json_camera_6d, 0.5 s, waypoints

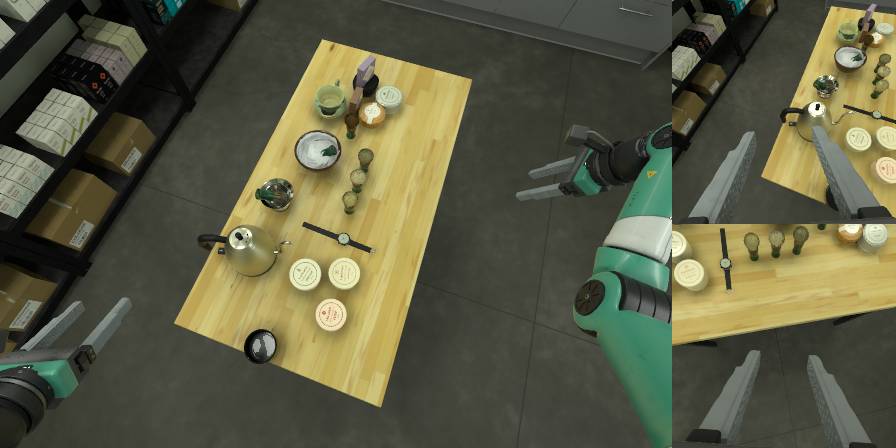R 396 -80 673, -29 9 95, 58 -78 24, 49. L -348 125 486, -6 -40 91, 100 -7 3, 58. Base. Head -26 69. Camera 1005, 0 -36 -93
{"right": {"position": [0.396, -0.080, 0.673], "rotation": [-0.762, -0.625, -0.171, 0.581, -0.776, 0.244], "gripper": 0.049}, "left": {"position": [-0.348, 0.125, 0.486], "rotation": [-0.052, -0.913, -0.405, 0.997, -0.071, 0.032], "gripper": 0.058}, "base": [0.000, 0.000, 0.000], "head": [-0.452, 1.200]}

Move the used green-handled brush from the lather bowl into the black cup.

{"right": {"position": [0.395, -0.080, 0.673], "rotation": [-0.761, -0.624, -0.176, 0.582, -0.777, 0.241], "gripper": 0.049}, "left": {"position": [-0.349, 0.125, 0.486], "rotation": [-0.052, -0.914, -0.403, 0.997, -0.071, 0.033], "gripper": 0.058}, "base": [0.078, -0.070, 0.302], "head": [-0.450, 1.200]}
